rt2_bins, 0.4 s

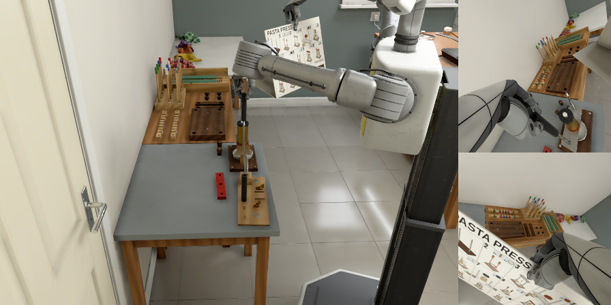R 501 -624 562, -21 10 -97, 88 -41 -23, 0, tips 17 44 134, 26 55 135, 7 56 135, -11 46 60. L 615 -238 362, 0 -4 -100, -95 32 -1, 13, tips 16 -36 134, 26 -65 136, 6 -65 135, -11 -46 60. Base. Camera 146 1250 1007, 29 -81 -51, -94 -34 0

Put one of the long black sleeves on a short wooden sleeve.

0 128 128 128 128 128 128 255 128 128 128 128 128 128 128 128 128 128 128 128 127 128 113 128 127 128 255 128 128 128 128 128 128 128 128 128 128 128 128 128 128 128
